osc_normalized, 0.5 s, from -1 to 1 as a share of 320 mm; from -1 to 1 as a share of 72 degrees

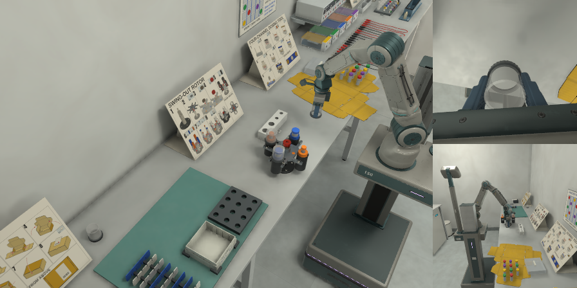R 4 -399 937, -2 -1 -100, -95 -30 2, 48. Base. Camera 1440 39 2083, -59 -42 -69, -57 82 -1

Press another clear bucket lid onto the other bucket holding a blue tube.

[0.304, -0.012, 0.140, -0.006, -0.006, -0.598, 0.27, 0.000, 0.000, 0.000]
